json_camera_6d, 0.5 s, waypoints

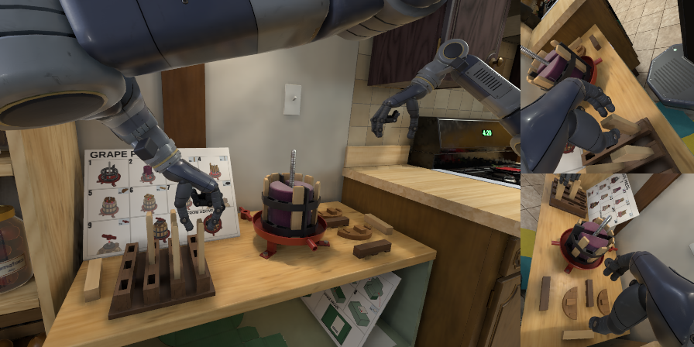R 384 -115 712, -3 97 24, -99 -6 12, 69, tips 15 4 124, 24 89 126, 6 88 125, -10 40 66, -21 39 59. L -126 104 518, -3 97 23, -94 5 -35, 26, tips 15 -26 124, 24 -67 125, 7 -67 125, -10 -40 66, -21 -40 59. Base. Camera 383, 4 -97 -23
{"right": {"position": [0.384, -0.115, 0.712], "rotation": [-0.130, 0.229, -0.965, -0.991, -0.063, 0.118], "gripper": 0.069, "thumb": [0.015, 0.004, 0.124], "index": [0.024, 0.089, 0.126], "middle": [0.006, 0.088, 0.125], "ring": [-0.010, 0.040, 0.066], "little": [-0.021, 0.039, 0.059]}, "left": {"position": [-0.126, 0.104, 0.518], "rotation": [0.348, 0.226, -0.910, -0.937, 0.050, -0.346], "gripper": 0.026, "thumb": [0.015, -0.026, 0.124], "index": [0.024, -0.067, 0.125], "middle": [0.007, -0.067, 0.125], "ring": [-0.010, -0.040, 0.066], "little": [-0.021, -0.040, 0.059]}, "base": [0.000, 0.000, 0.000]}

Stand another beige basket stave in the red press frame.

{"right": {"position": [0.385, -0.115, 0.711], "rotation": [-0.130, 0.229, -0.965, -0.991, -0.064, 0.118], "gripper": 0.069, "thumb": [0.015, 0.004, 0.124], "index": [0.024, 0.089, 0.126], "middle": [0.006, 0.089, 0.125], "ring": [-0.010, 0.040, 0.066], "little": [-0.021, 0.039, 0.060]}, "left": {"position": [-0.126, 0.104, 0.518], "rotation": [0.348, 0.227, -0.910, -0.937, 0.050, -0.346], "gripper": 0.015, "thumb": [0.015, -0.031, 0.124], "index": [0.024, -0.061, 0.125], "middle": [0.007, -0.060, 0.125], "ring": [-0.010, -0.040, 0.065], "little": [-0.021, -0.040, 0.060]}, "base": [0.000, 0.000, 0.000]}
